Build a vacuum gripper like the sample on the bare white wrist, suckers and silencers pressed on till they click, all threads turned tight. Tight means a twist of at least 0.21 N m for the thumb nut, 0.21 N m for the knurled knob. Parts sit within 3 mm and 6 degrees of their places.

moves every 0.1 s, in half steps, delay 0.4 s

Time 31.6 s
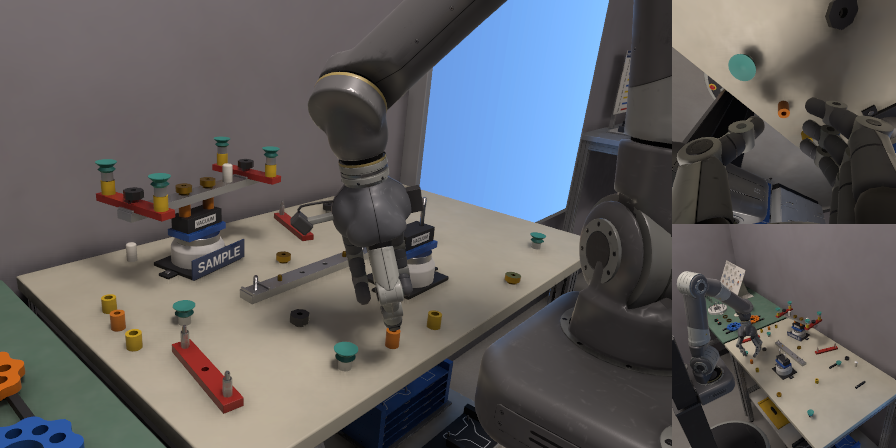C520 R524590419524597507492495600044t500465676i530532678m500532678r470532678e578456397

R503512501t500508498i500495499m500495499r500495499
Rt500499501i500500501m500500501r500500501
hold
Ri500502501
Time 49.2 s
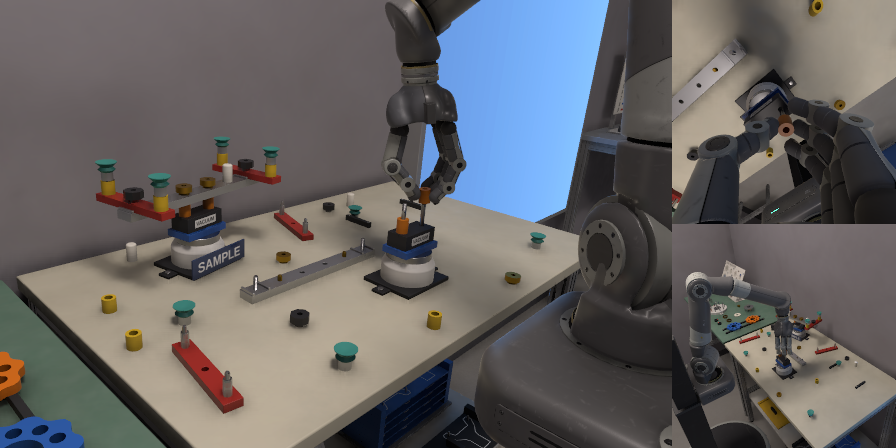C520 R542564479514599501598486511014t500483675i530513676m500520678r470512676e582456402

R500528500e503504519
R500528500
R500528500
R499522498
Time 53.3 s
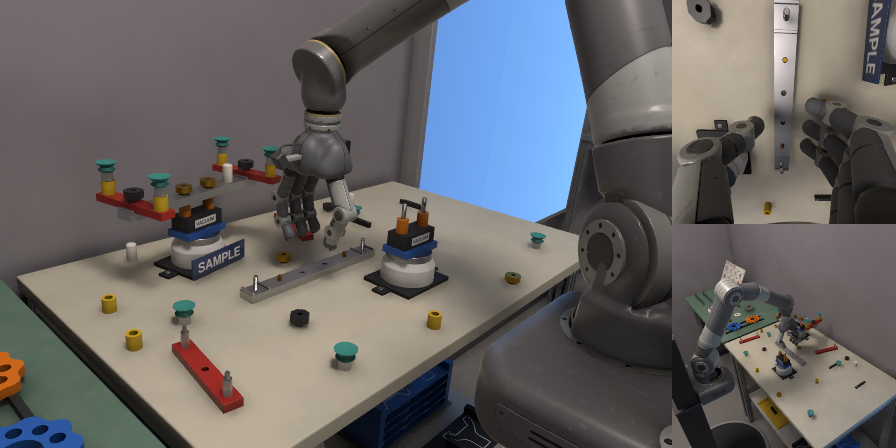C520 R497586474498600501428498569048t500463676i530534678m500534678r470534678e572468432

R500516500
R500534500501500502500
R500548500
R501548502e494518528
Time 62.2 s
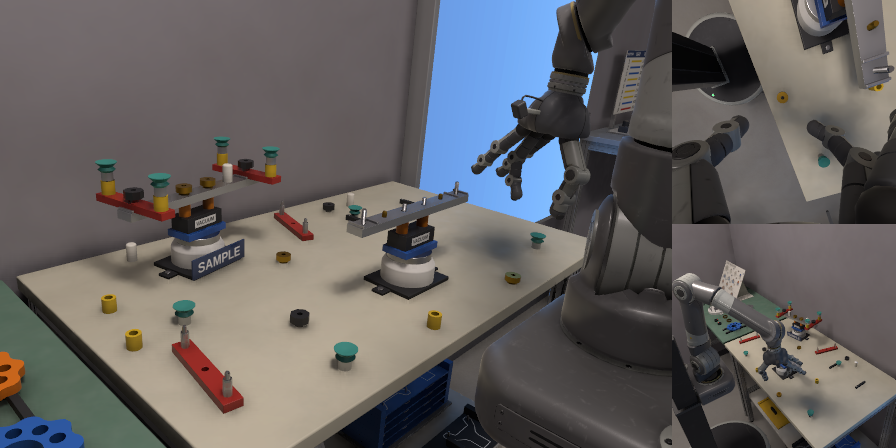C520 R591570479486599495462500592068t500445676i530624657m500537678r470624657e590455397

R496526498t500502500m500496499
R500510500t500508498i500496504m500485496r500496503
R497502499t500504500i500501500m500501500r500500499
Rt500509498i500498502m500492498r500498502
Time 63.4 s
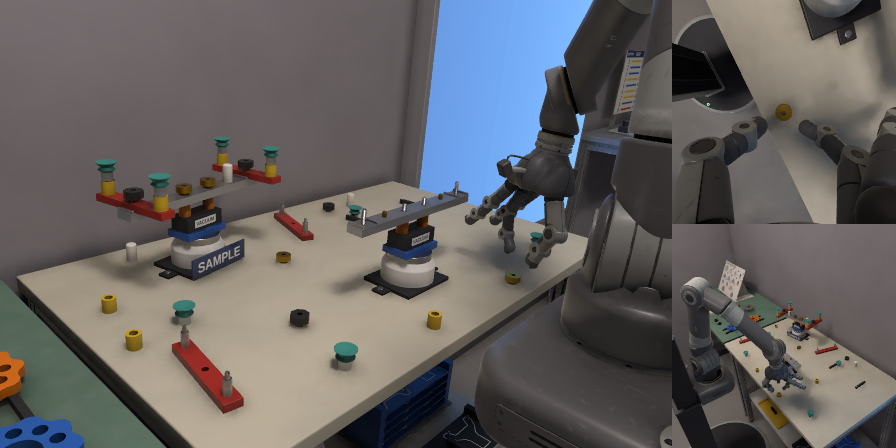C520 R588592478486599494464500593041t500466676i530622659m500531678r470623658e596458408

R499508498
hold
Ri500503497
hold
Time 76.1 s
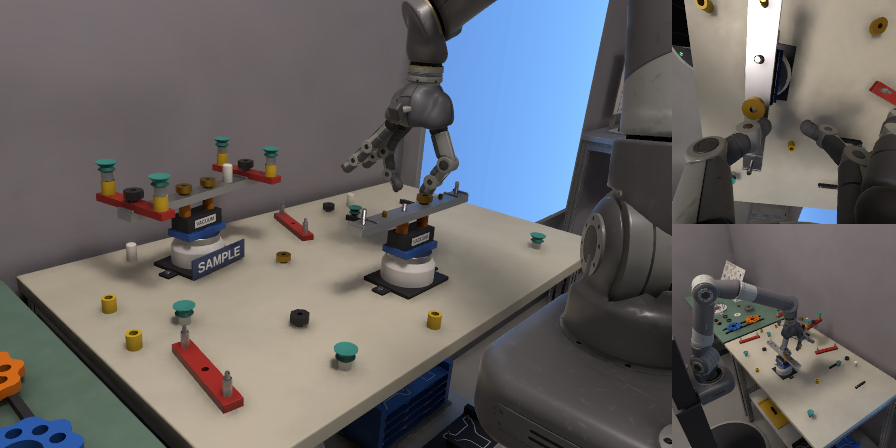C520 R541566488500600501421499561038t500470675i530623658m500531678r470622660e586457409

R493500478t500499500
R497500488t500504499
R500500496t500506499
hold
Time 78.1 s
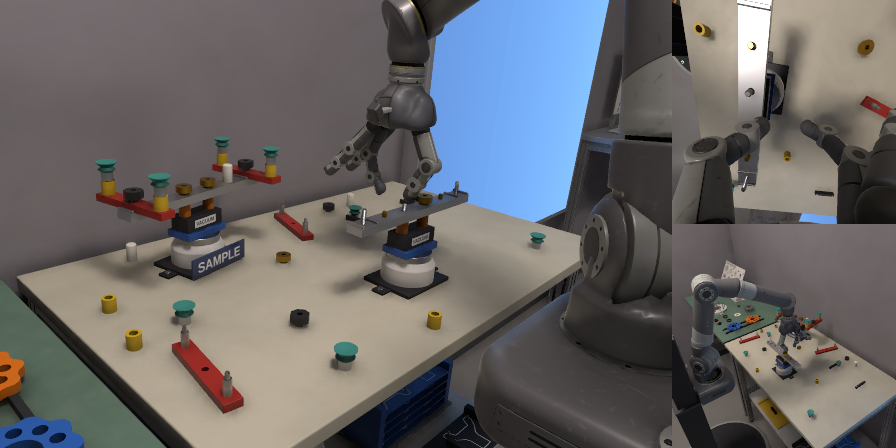C520 R532566485500600500421500562036t500472675i530623658m500531678r470622660e584458411

R528500506t500493501
R528500496t500492501
R526502488t500491501
R521502481t500490502
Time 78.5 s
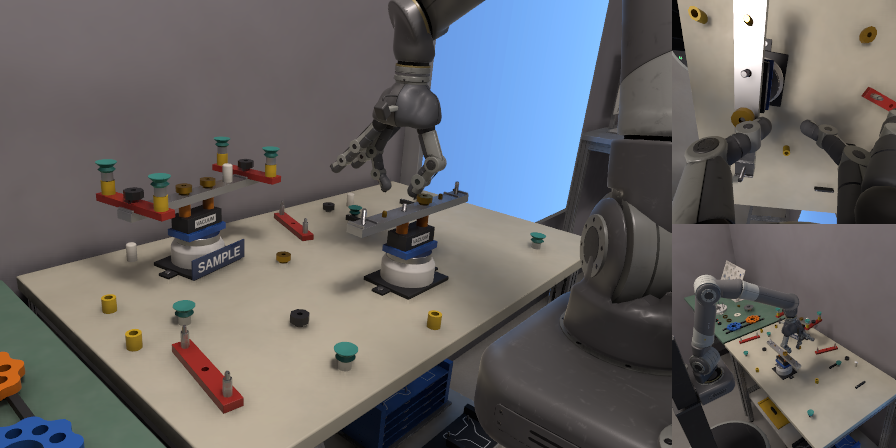C520 R536566489500600500421500561036t500472675i530623658m500531678r470622660e585458412

R515502476t500490502
R510502472t500491502
R503500472
R497500473
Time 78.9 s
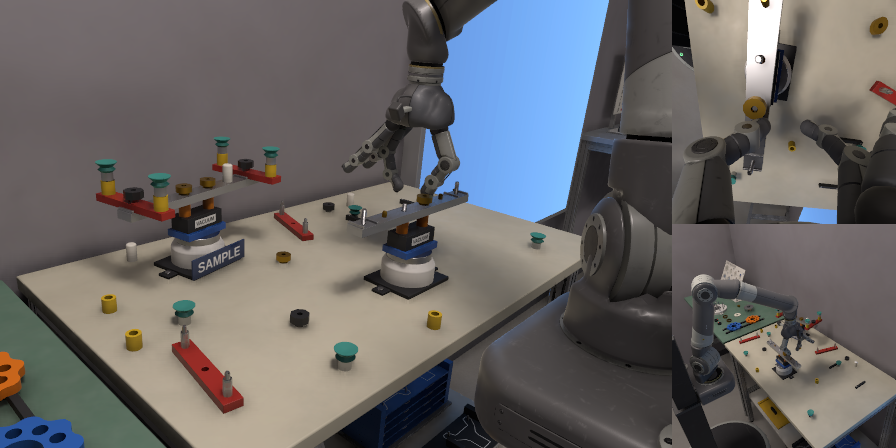C520 R541566488500600501421499561041t500467675i530623658m500531678r470622660e586457409

R492500477t500500501
R496500486t500504499
Rt500505499
R500500500t500505499
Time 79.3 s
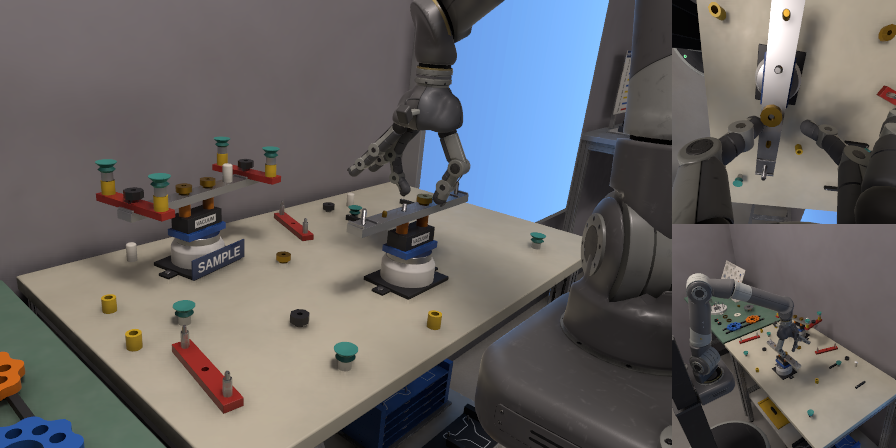C520 R542566482500600501421499561048t500460677i530623658m500531678r470622660e585456403

hold
Rt500504499
hold
R495500496t500504499
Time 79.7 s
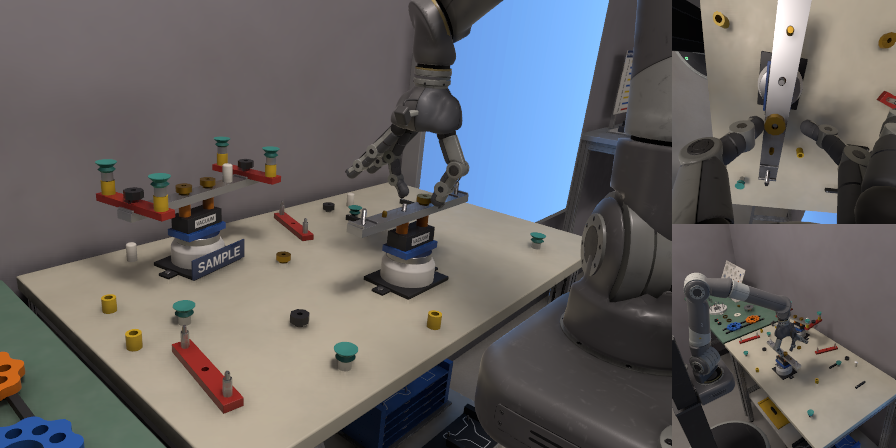C520 R541566481500600500421500561044t500464676i530623658m500531678r470622660e585456401

R487500491t500505499
R479498490
R473498491
R473500498t500506499
R474500507
R476500515
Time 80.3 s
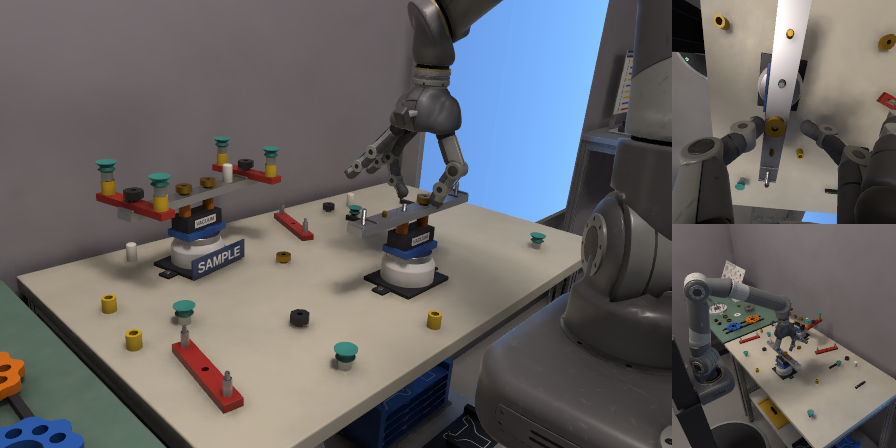C520 R540566479500600500421500561044t500464676i530623658m500531678r470622660e584456401

R481500522t500507499
R487500528
R495500529t500506499
R502500529t500503500
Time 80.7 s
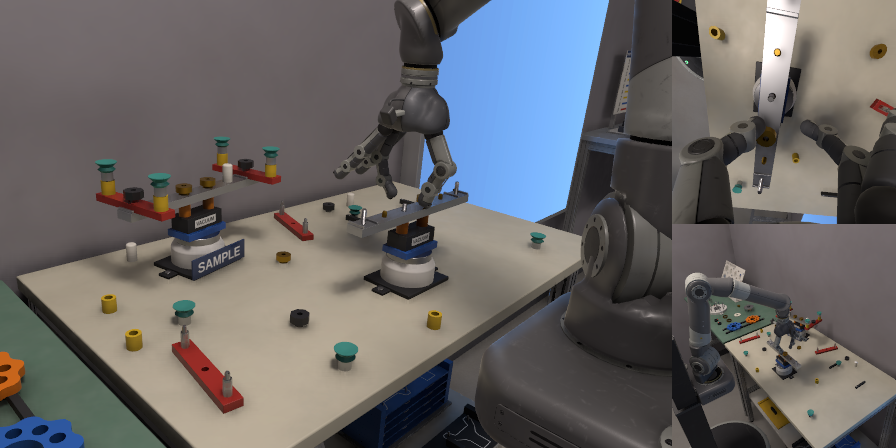C520 R534566479500600500421500562044t500464676i530623658m500531678r470622660e584457405

R510502527e510506522
R515500524t500498501
R519500519t500496501
R522502512t500495501
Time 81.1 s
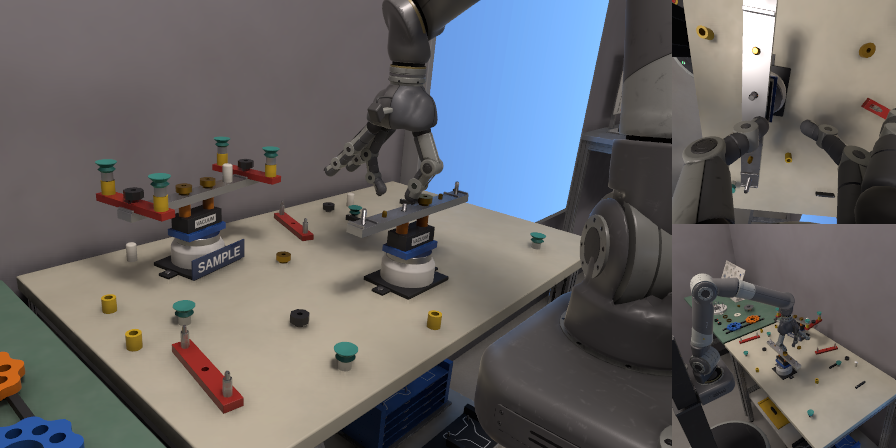C520 R531566485500600500421500562037t500471675i530623658m500531678r470622660e584458410

R524502508t500494501
R526500500t500493501
R526500493t500492501
R523496492t500491501
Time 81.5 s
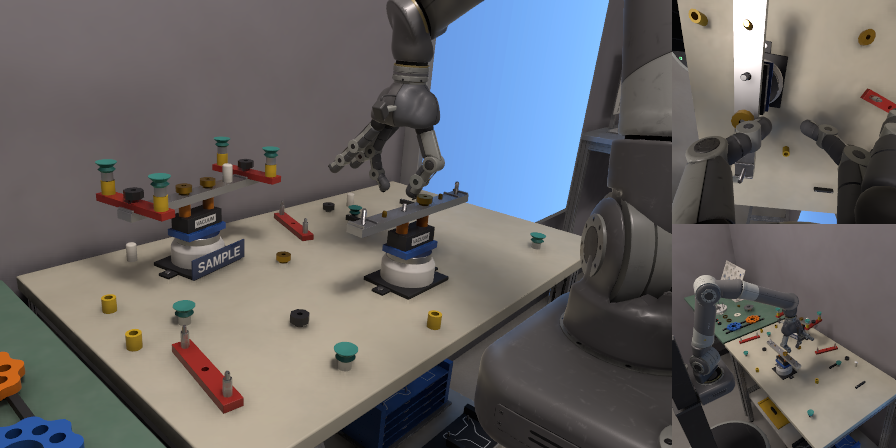C520 R534566488500600500421500561036t500472675i530623658m500531678r470622660e586459413

R515488497t500489502
R513486491t500489502
R516490478t500496501
R516500466t500502500
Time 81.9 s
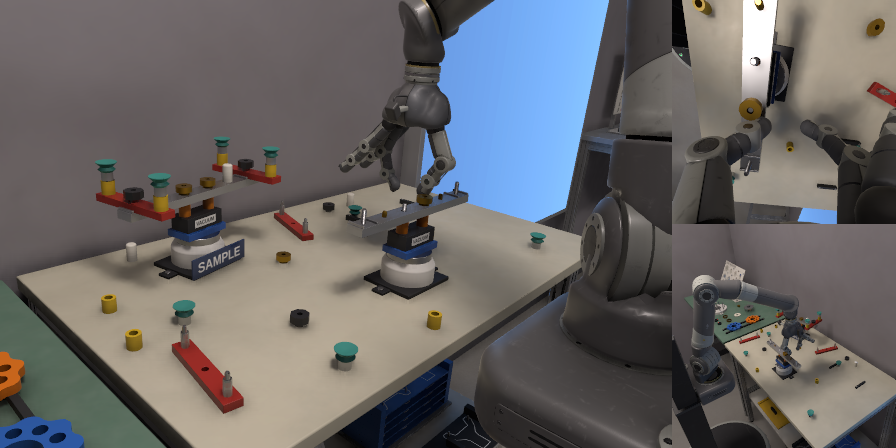C520 R540565489500600501421499561037t500471675i530623658m500531678r470622660e586458410

R507506467t500504499
R502510473
R500512474
R501508480500480500500
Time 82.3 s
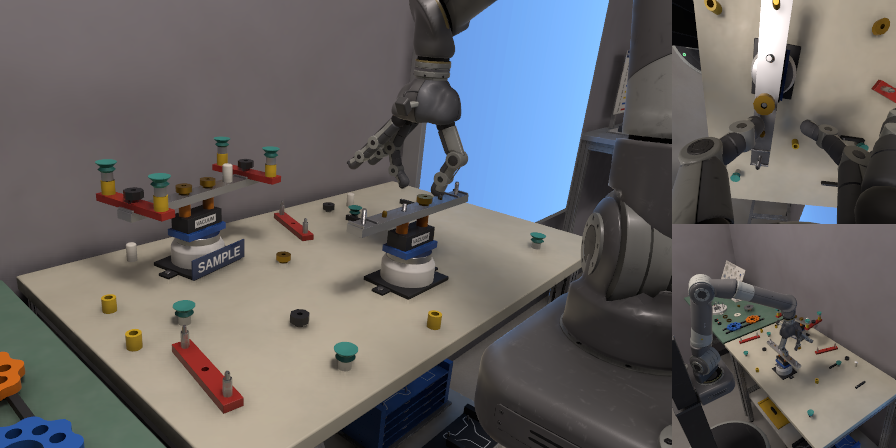C520 R543563484500600501421499561046t500462677i530623658m500531678r470622660e586456403

R501502490500444500500t500501500
R502500499499420498500
R500500500499414498500
R500500500500412500500
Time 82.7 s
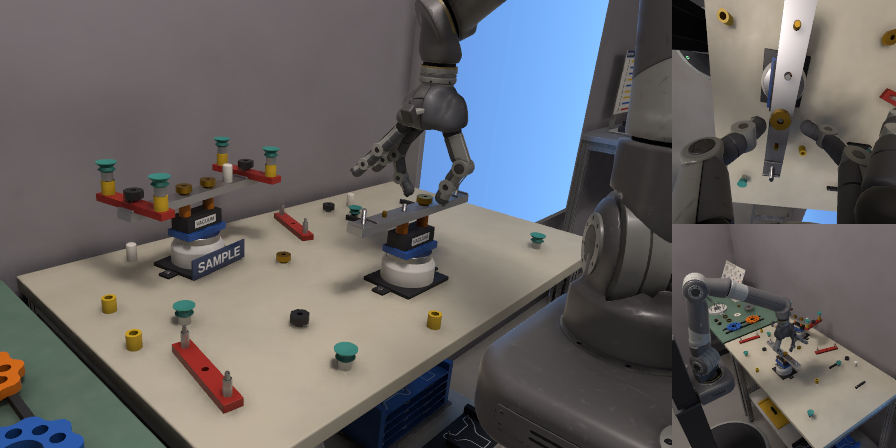C520 R543565479500600501417499556043t500465676i530623658m500531678r470622660e585456399

R500500500500412500500
R501500502500432500500
R501502502500468500500
R500502500
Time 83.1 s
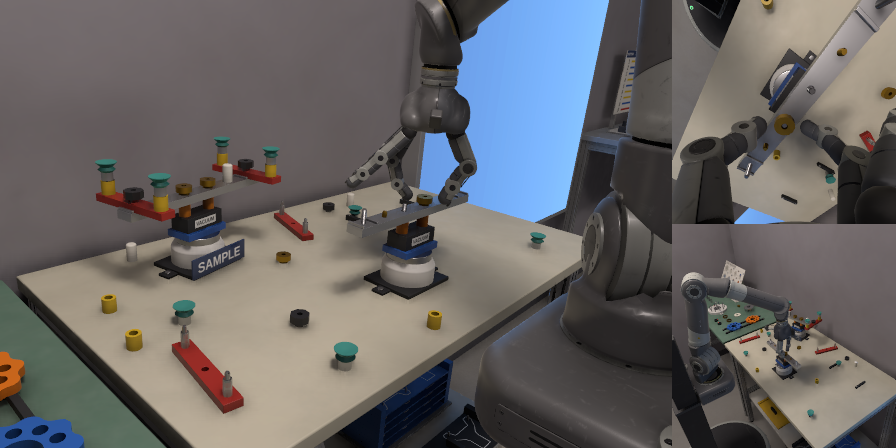C520 R543566479500600500400500495042t500466676i530623658m500531678r470622660e585456398

hold
hold
hold
Rt500508500m500492500r500503497
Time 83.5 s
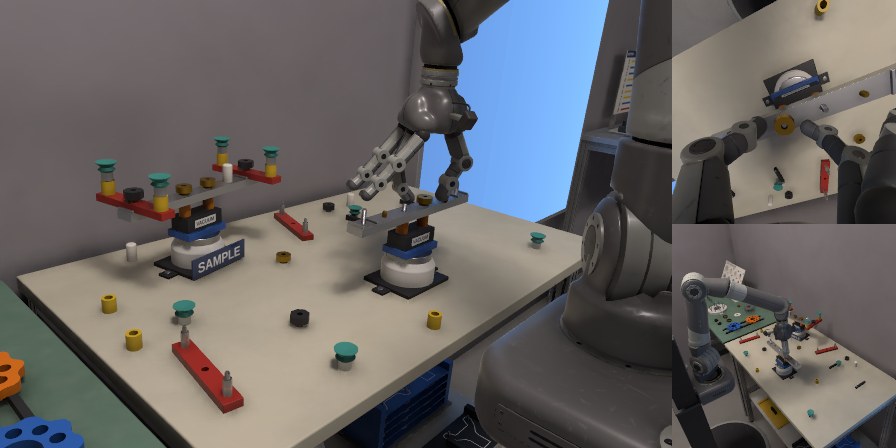C520 R544566479500600500407500464042t500466676i530623658m500531678r470622660e585456399

Rt500511500m500489500
Rt500512500m500489500
Rt500512500m500488500
Rt500502500m500499500
Rt500507497i500499501m500486495r500502498
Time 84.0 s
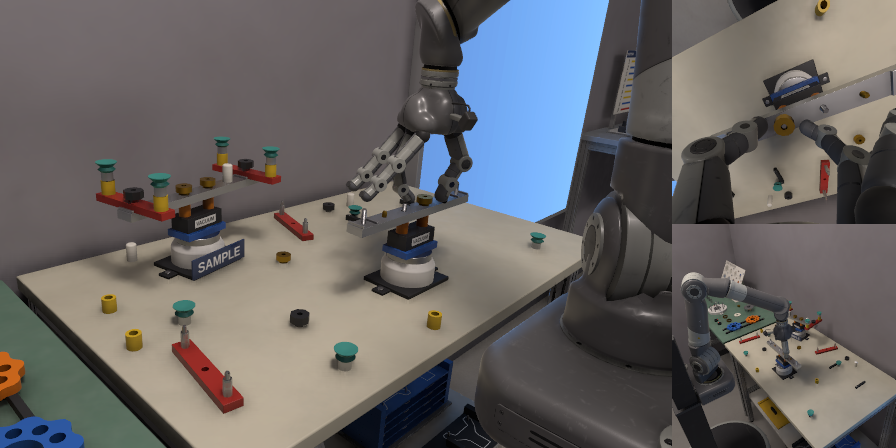C520 R543566479500600500406500465032t500471676i530623658m500526678r470621660e585456399

R500502500t500515492i500496504m500473487r500498501
Rt500522490i500492507m500465482r500494504
Ri500491507r500493505
R500500500t500522491i500492506m500465483r500495503
R500502500500516500500i500492506r500498501
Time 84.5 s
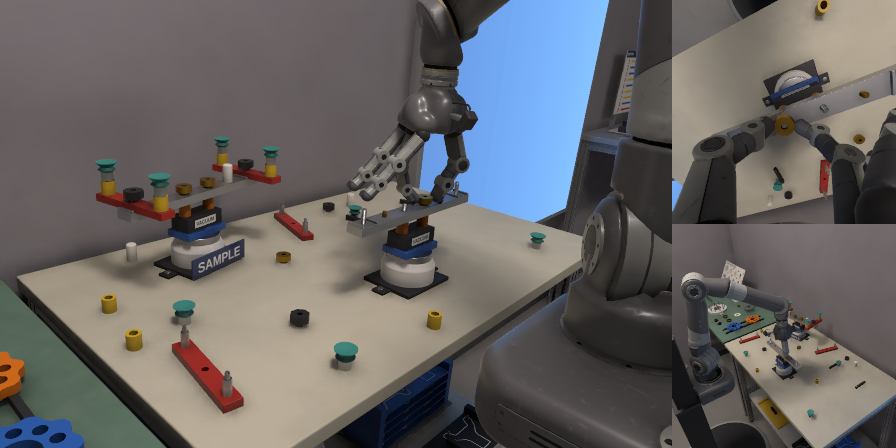C520 R543566479500600500406500465022t500476676i530623659m500522678r470620661e585456399

R500500500500540500500i500492505r500501499
R500500500500556500500i500493505r500503498
R500500500500562500500i500497502
R500500500500564500500i500496502
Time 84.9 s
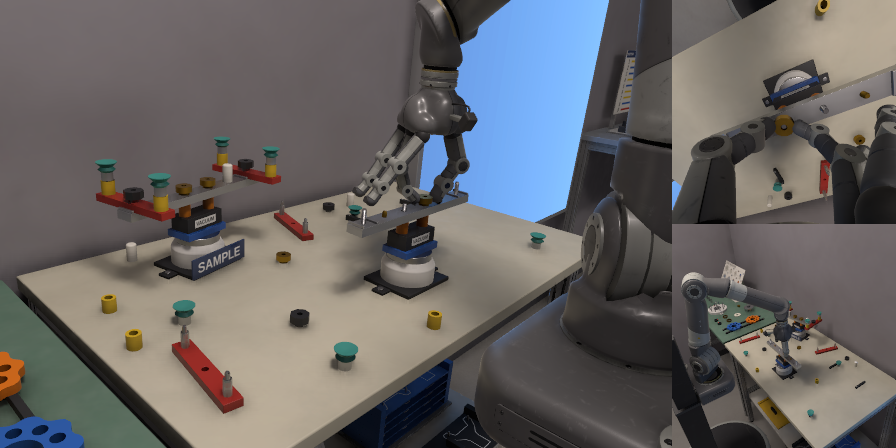C520 R543566479500600500406500466020t500477675i530613666m500521677r470606671e585456399

R500500500500562500500i500501500
R500500500500562500500
R500500500500562500500
R500500500500562500500
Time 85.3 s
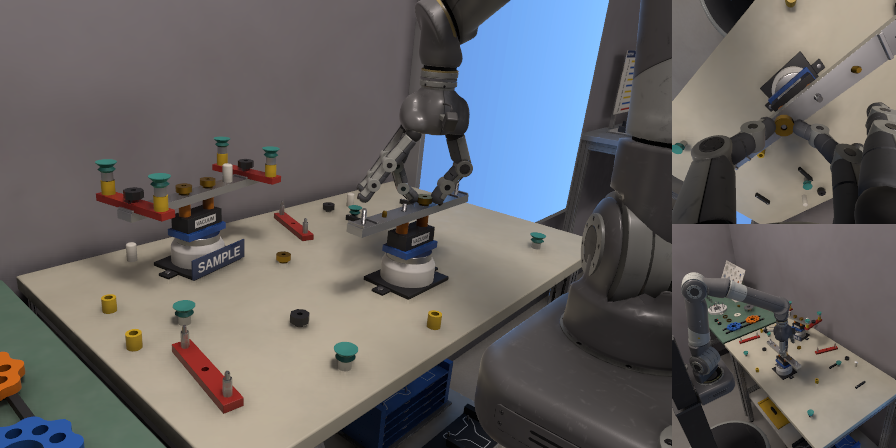C520 R543566479500600500401500515020t500477675i530605672m500521677r470605672e585456399

R500500500500562500500
R500500500500564500500
R500500500500564500500
R500500500500564500500
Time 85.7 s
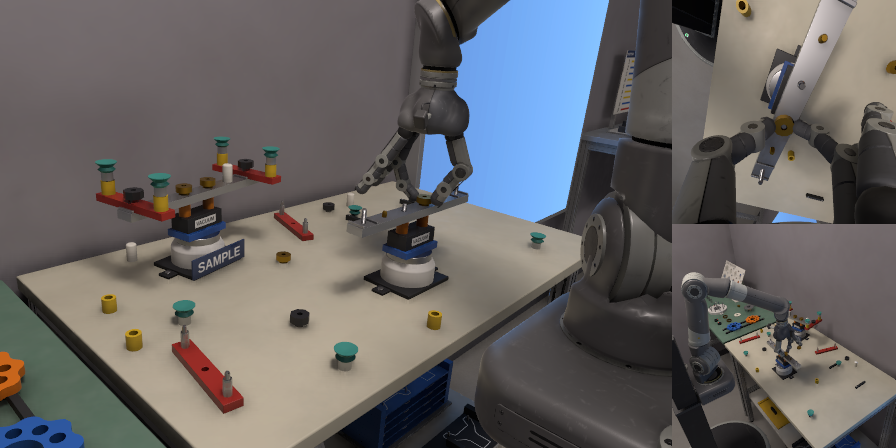C520 R543566479500600500419500558020t500477675i530607671m500521677r470605672e585456399

R500500500500562500500
R500500500500564500500
R496500498500564500500
R494500499500562500500
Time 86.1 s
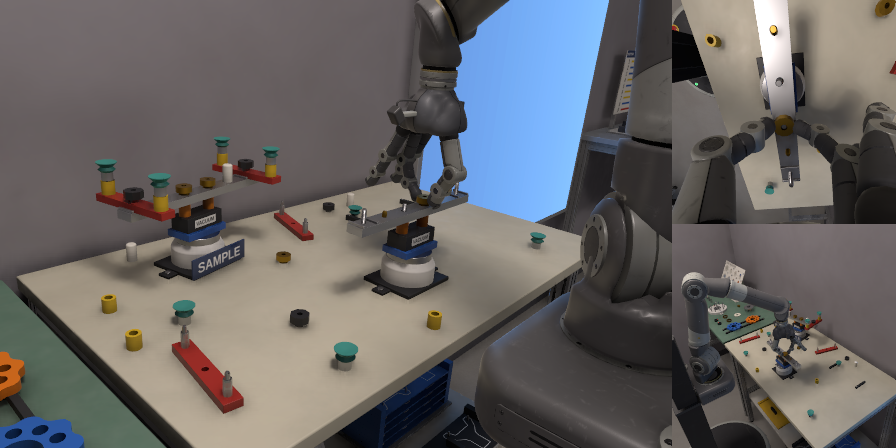C520 R543566479500600500450500586021t500477675i530607671m500521677r470605672e584456399

R496500498500562500500
R497500499501550502500
R499502498501524502500
hold
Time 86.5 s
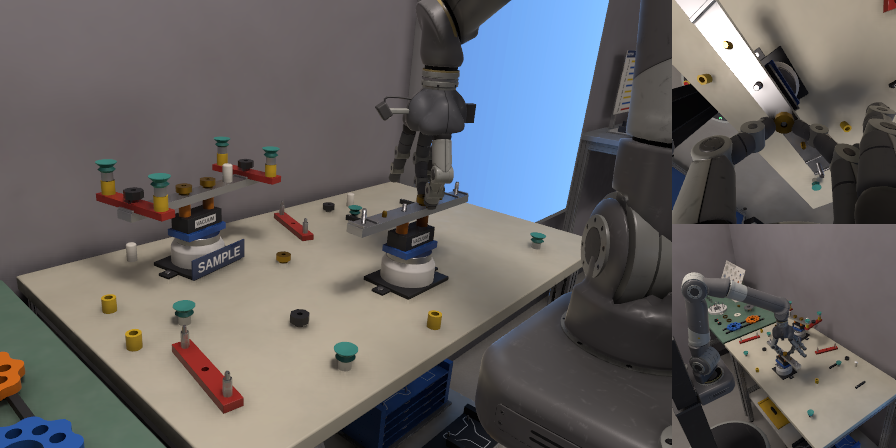C520 R544566479501600500501500600019t500477675i530607671m500520677r470605672e584456399

hold
R500500500t500512496m500482493r500502499
Rt500501500i500501500m500499500r500501500
Rt500498500m500501500
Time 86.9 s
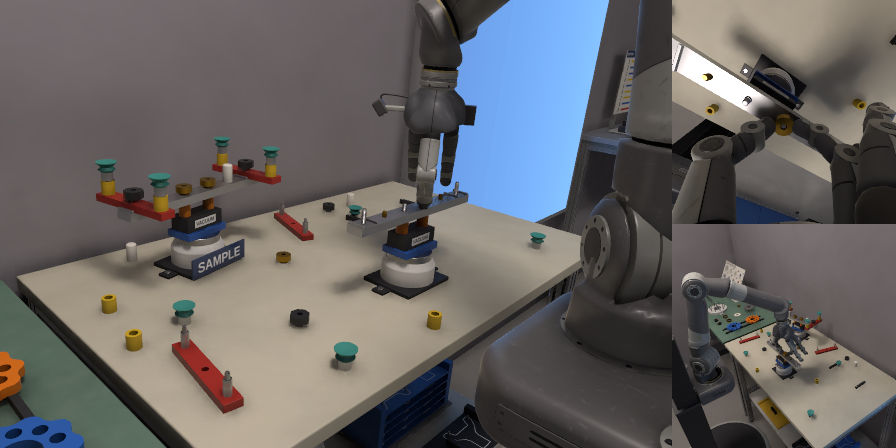C520 R543566479500600501522499597020t500477675i530607671m500520677r470605672e584456398

Rt500497500m500502500
R500502500498502501500t500496500m500503500
Rt500494500i500505497m500505500r500506496
R500500500501502502500t500493500i500511492m500506500r500512491
Rt500493500i500512491m500504500r500510493
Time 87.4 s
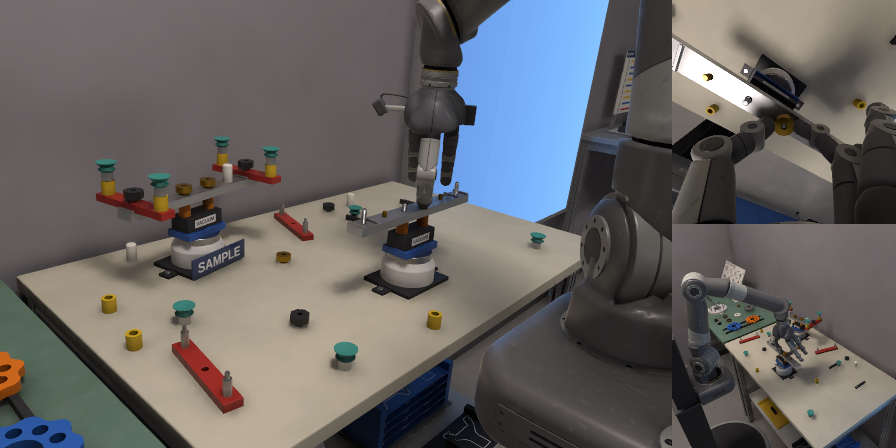C520 R543566479500600501522499597024t500475676i530607671m500523678r470605672e584456398

R500498500500500500500t500494500i500507495r500513490
R500496500499494498500t500499500i500505496r500511491
R500496500501462497500t500502500i500505496r500507495
R500498500501428497500i500506494r500505496
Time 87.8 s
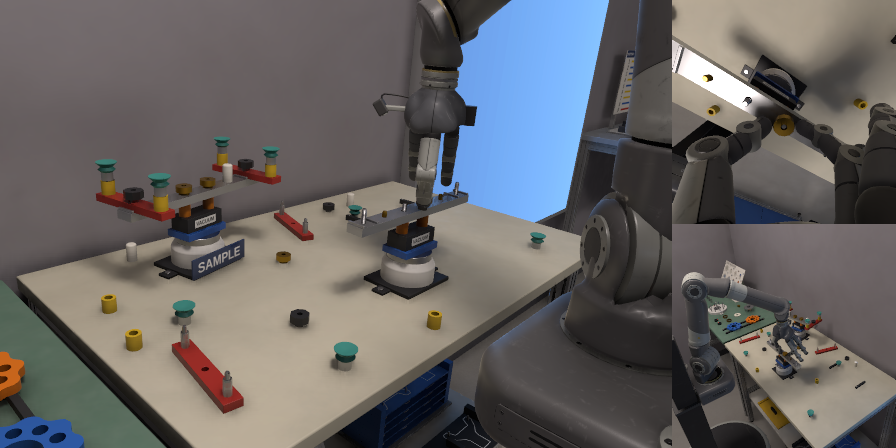C520 R543566479499600500524500597036t500469675i530615666m500528678r470611668e584456398

R500500500500414500500r500505496
R500500500500412500500i500504496r500505495
R500500500500412500500
R500500500500412500500i500505496r500503497
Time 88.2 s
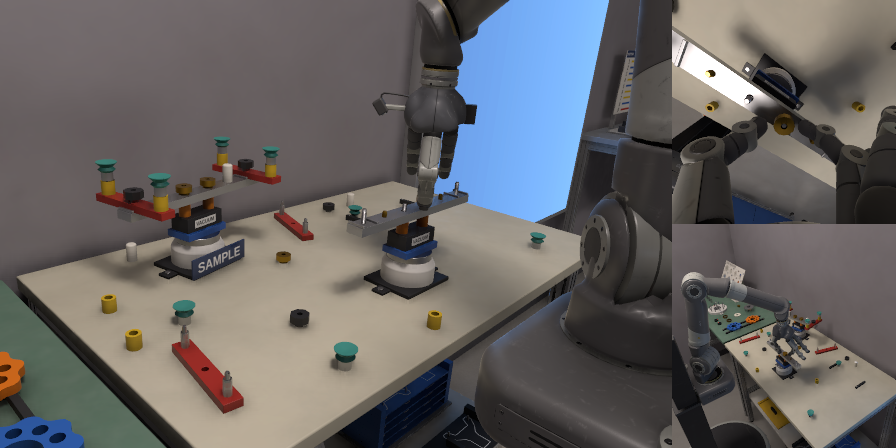C520 R543565479500600500504500600037t500468675i530620661m500529678r470619662e584456398

R501500502500412500500i500505496r500503497
R500500500500414500500i500505496r500503497
R500500500500414500500i500502498r500503497
R500500500499418498500r500503497
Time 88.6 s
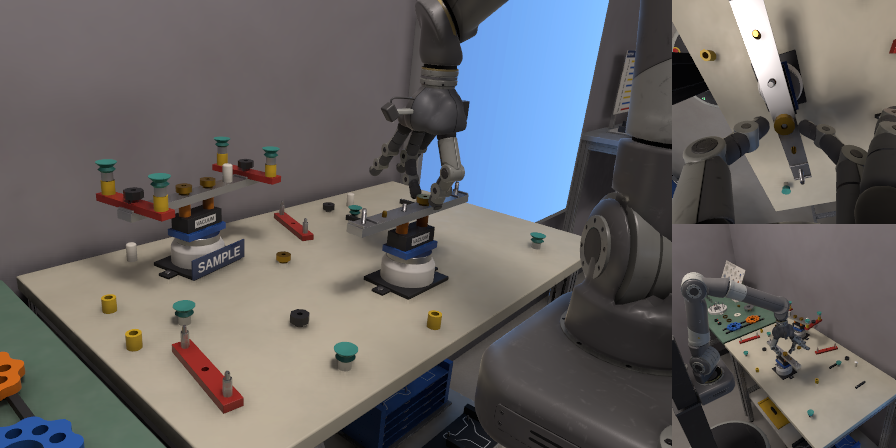C520 R543566479500600501433499575036t500469675i530621660m500529678r470620661e584456398

R500502500499450498500r500503497
R500502500500484500500r500503497
Rr500503497
hold
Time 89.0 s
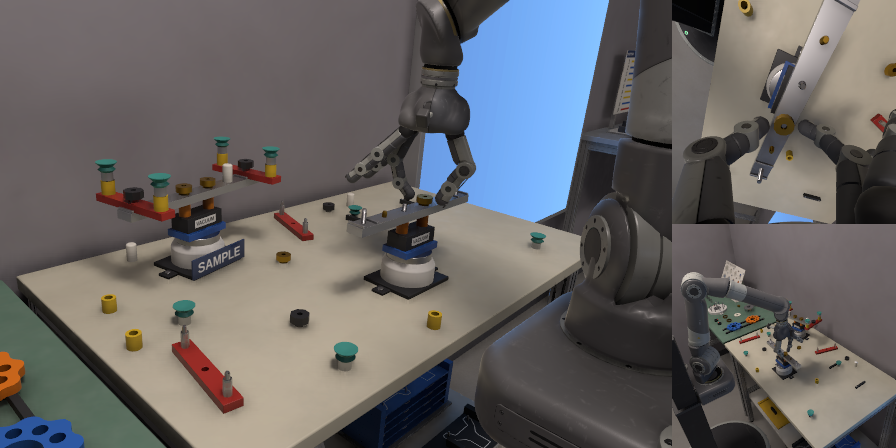C520 R543566479500600500403500526036t500469675i530625657m500529678r470619662e584456398

hold
Rt500503500m500496500r500509492
Rt500511500m500488500r500509492
hold
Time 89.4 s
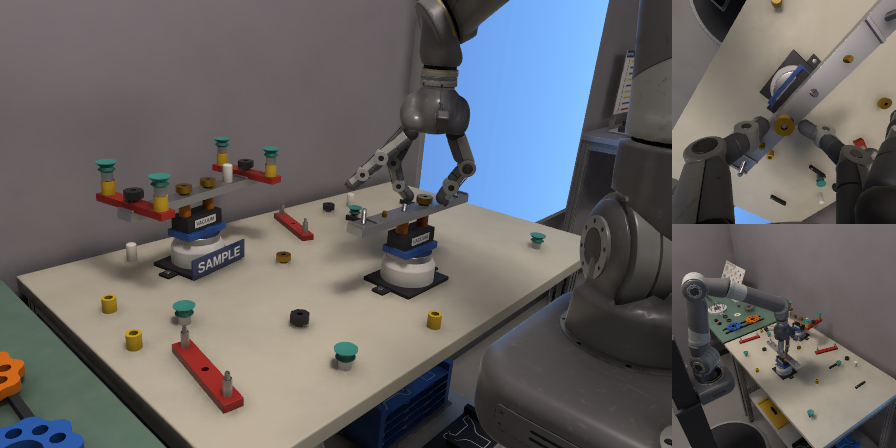C520 R543566479500600500401500511036t500469675i530625657m500529678r470616665e584456399

Rt500511500m500488500
Rt500502499i500499501m500494497
R500502500t500510495i500495505m500480491r500502499
Rt500518491i500493506m500468483r500498502
Rt500521490i500493506m500465482r500494505
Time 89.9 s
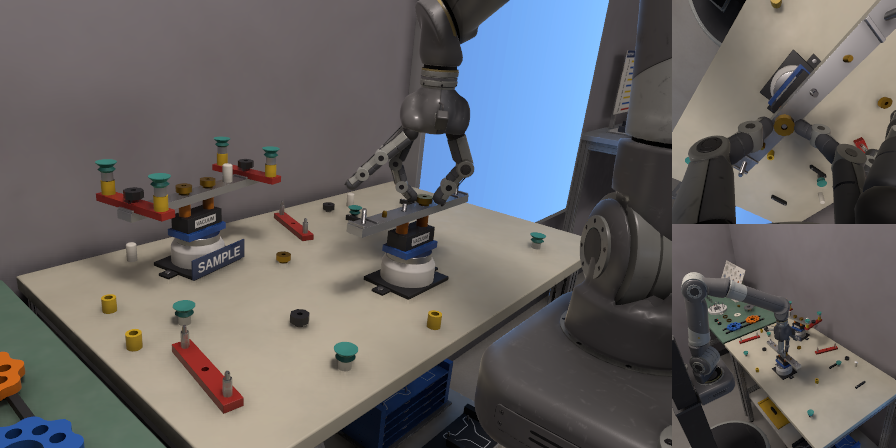C520 R543566479500600500401500511022t500476676i530625657m500522679r470620661e584456398

Rt500522491i500490508m500465483r500492506
Ri500493505r500491506
R500500500500504500500i500494504r500494505
R500502500500524500500r500492505
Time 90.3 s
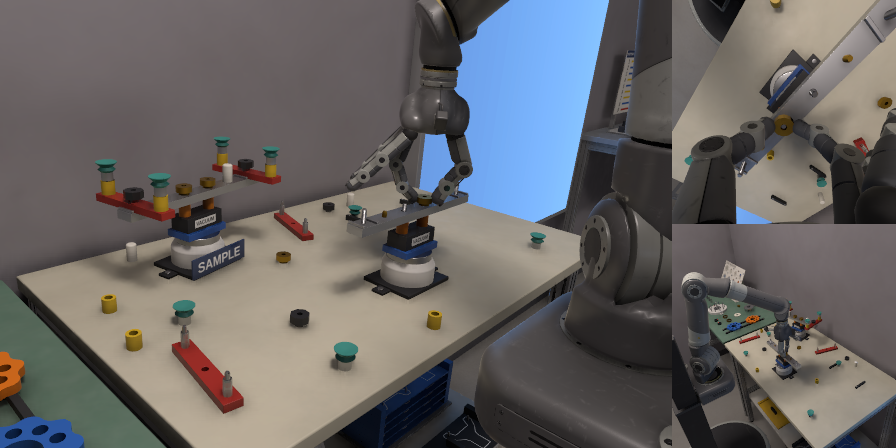C520 R543566479500600500401500511020t500477675i530619662m500520677r470620662e584456399

R500500500500546500500i500496503r500492505
R500500500500556500500i500495503
R500502500500556500500r500495503
R502500499500544500500i500499500r500496502
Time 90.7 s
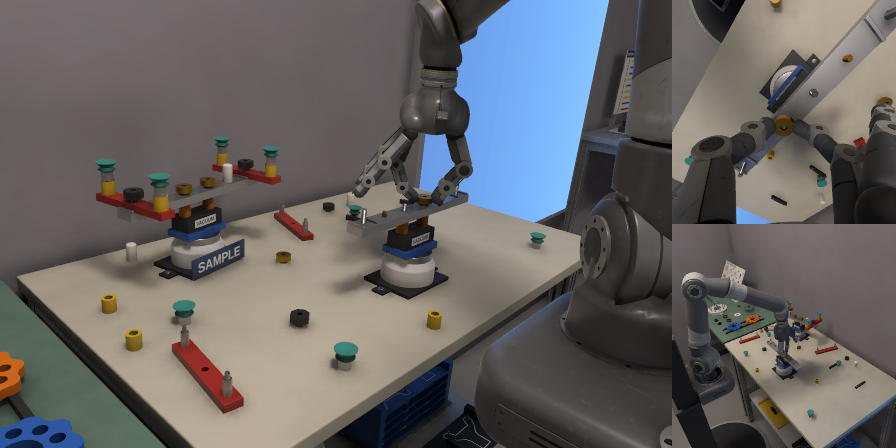C520 R543566479500600500402500519019t500477675i530609669m500520677r470609669e584456399

R500500500500486500500i500498501
Ri500497501
Ri500495502r500498501
hold
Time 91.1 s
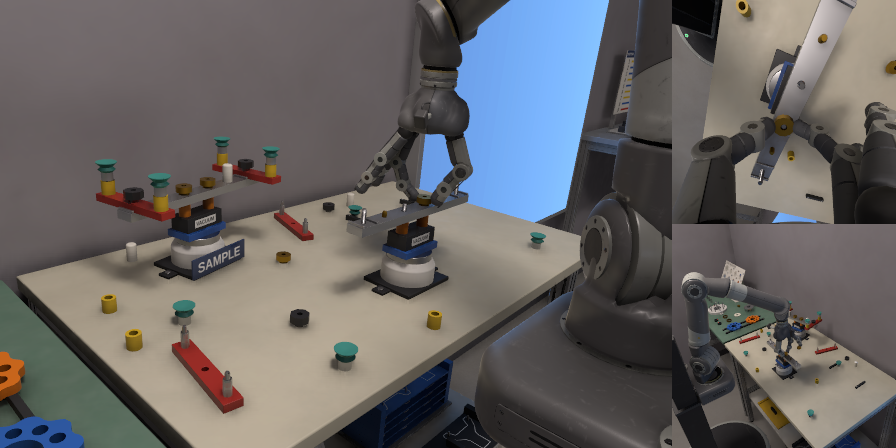C520 R543566479500600500415500553021t500477675i530604672m500521678r470602674e584456399

Ri500495502r500498501
Rt500515494i500497501m500476490
Rt500503499i500501500m500494498r500501500
Rt500499500i500503499m500501500
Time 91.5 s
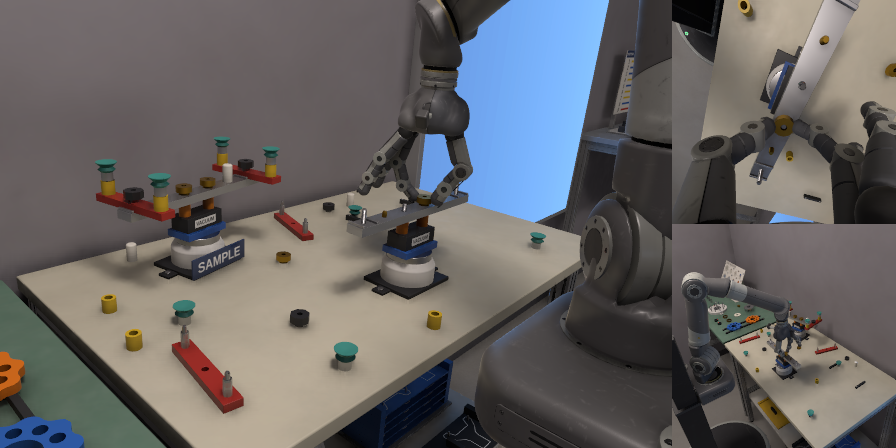C520 R543566479500600500409500542022t500476675i530599674m500521678r470599675e584456399

Rt500498500m500502500
R500500500498502501500t500497500m500503500
Rt500495500i500503498m500506500r500503498
Rt500490500i500513492m500510500r500511493
R500500500t500493500i500516490m500507500r500512492
R500494500500498500500i500516489r500514491
R500478500502496499500i500513490r500514490
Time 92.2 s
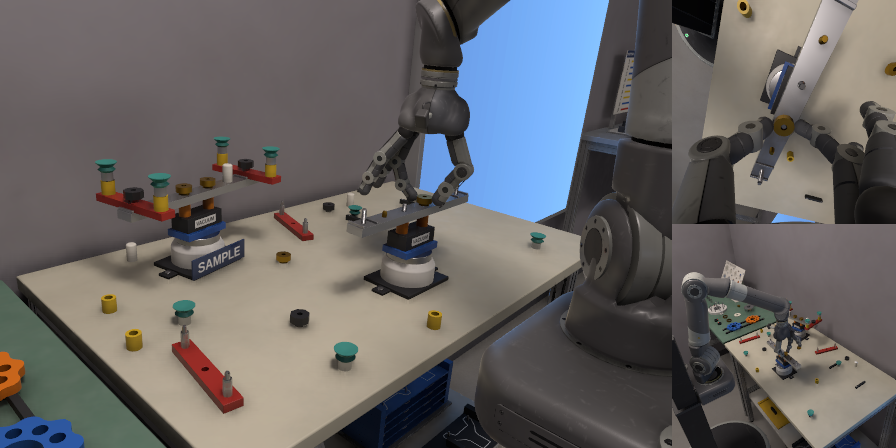C520 R543566479499600499409500542030t500472675i530602673m500526678r470601674e584456399

R497462499503490498500i500509493r500512490
R493454500503478498500i500506495
R484456501503470498500r500505496
R469464503504468500500
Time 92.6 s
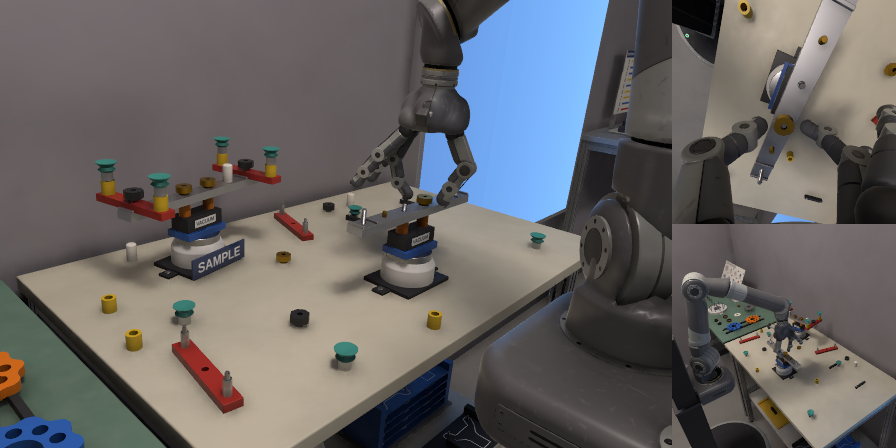C520 R543563479500600500408499540041t500467675i530620661m500531678r470618663e584456398

R457480504504468500500i500502498
R451496505506466498500r500505496
R449510506506466498500
R450518504504466500500r500502498
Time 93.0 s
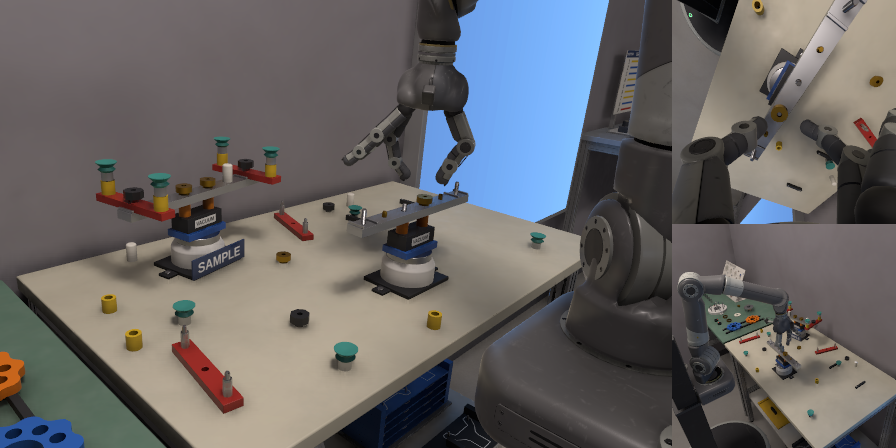C520 R539555479500600503402499522042t500466675i530622659m500531678r470621661e584455394

R453522504506466501500
R454524506506466501500
R454526503506466501500
R456530505507466503500
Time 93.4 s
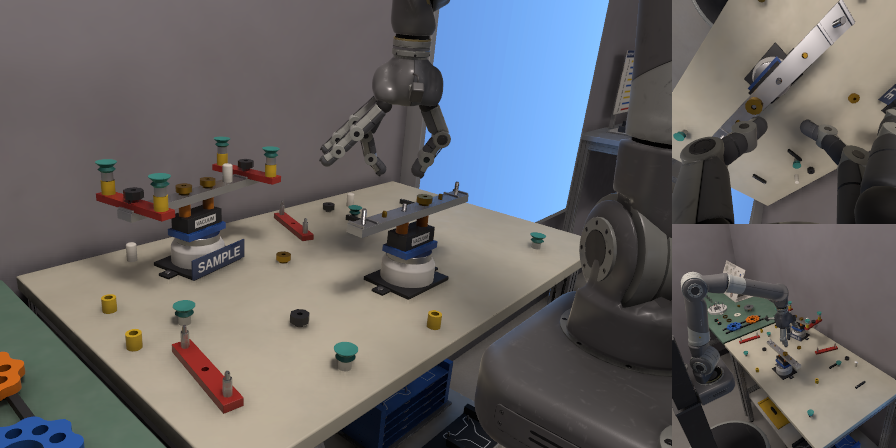C520 R529556480500600507400500496042t500466675i530622659m500531678r470625657e583456399

R456530505505466504500
R457530504505466504500
R457530504505466504500
R457530504505466504500
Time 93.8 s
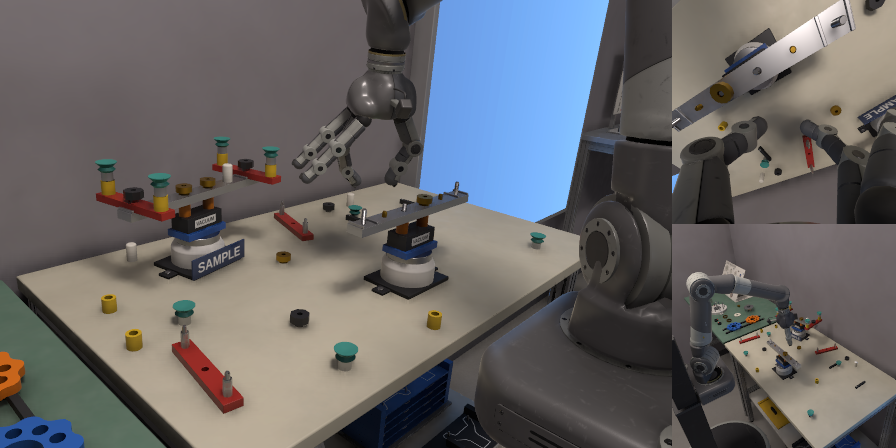C520 R517563482496599511406500467042t500466675i530622659m500531678r470625657e581457405

R457532504505466504500
R458532505505466504500
R458530505506466506500e498512537
R457530504506466506500
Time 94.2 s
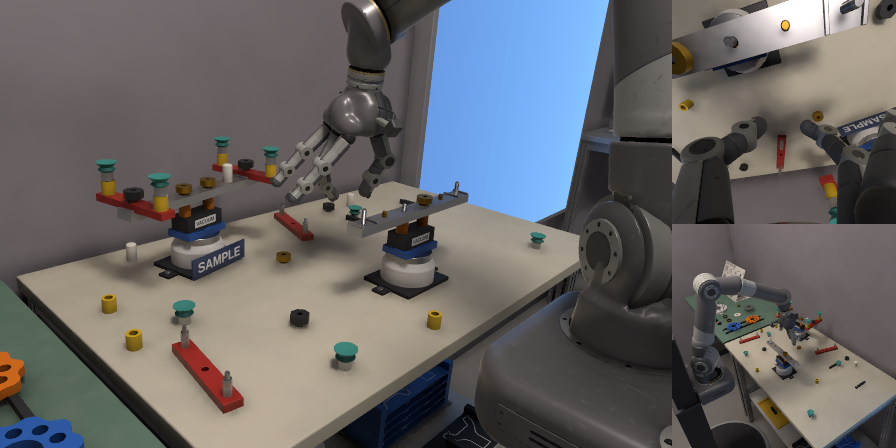C520 R507570483491599512418500443042t500466675i530622659m500531678r470625657e579459412

R460530504503466505500
R458530505503466505500
R458532505503466505500
R460534504503466505500
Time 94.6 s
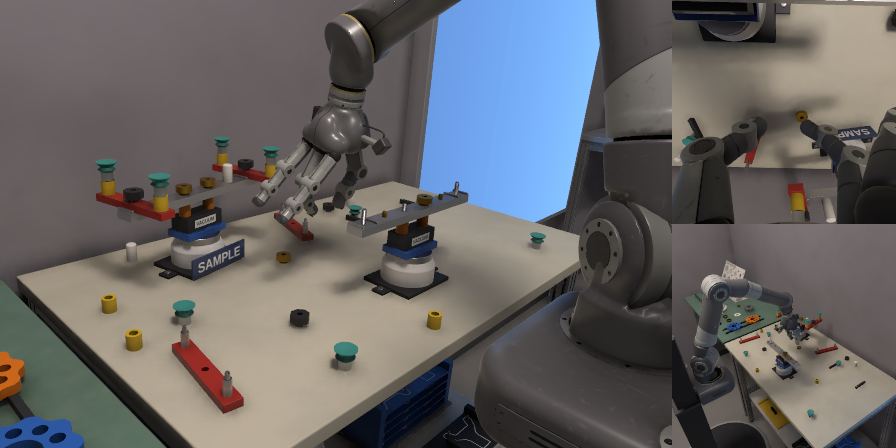C520 R499576484486598513433500426042t500466675i530622659m500531678r470625657e577462421

R466532506502470506500
R476530504502480506500
R488524503502490503500
R496514500
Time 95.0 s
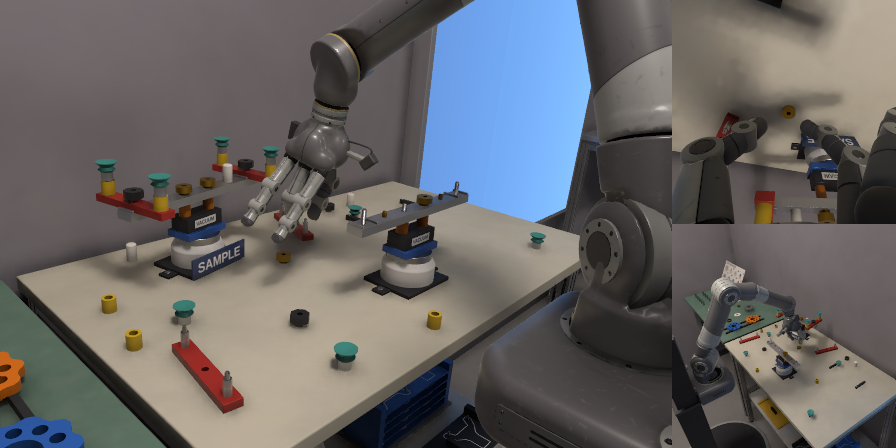C520 R489584485479597510458500409042t500466675i530622659m500531678r470625657e575467431

hold
R503500501500500500500
R500498500
hold
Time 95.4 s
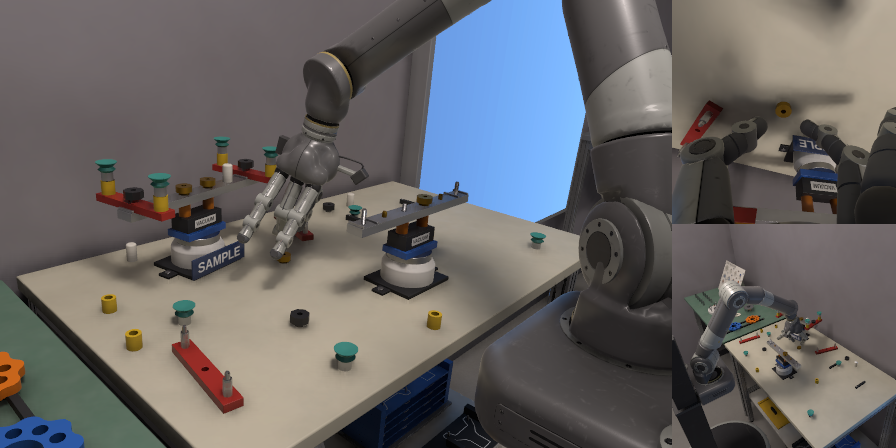C520 R486588485477597509464500407042t500466675i530622659m500531678r470625657e574470436

R498504501
R497518502500498500500
R492534503500496500500
R489544505
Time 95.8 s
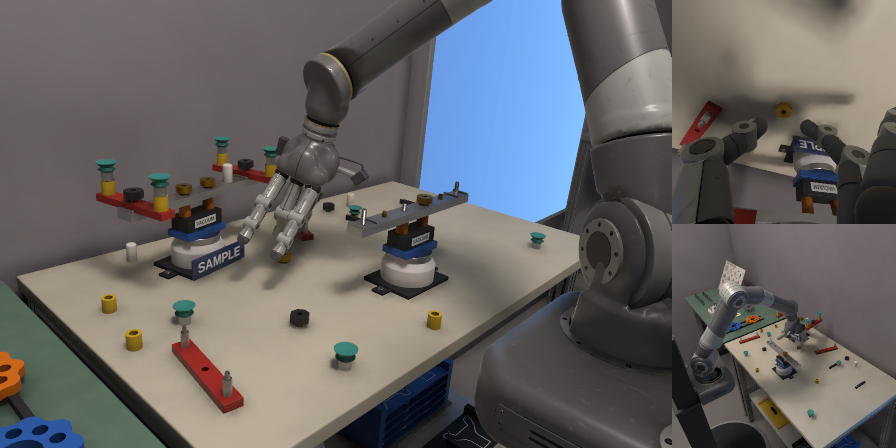C520 R486588485477597509464500407042t500466675i530622659m500531678r470625657e574470436

R489544505
R492534503
R496522500
hold
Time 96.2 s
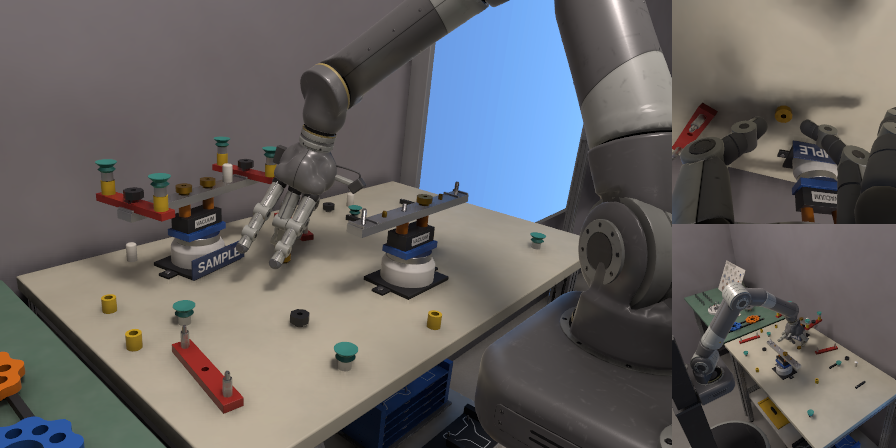C520 R484596486477597508466500406042t500466675i530622659m500531678r470625657e572473440

R500502500
hold
Rt500500501
Rt500505500m500494500
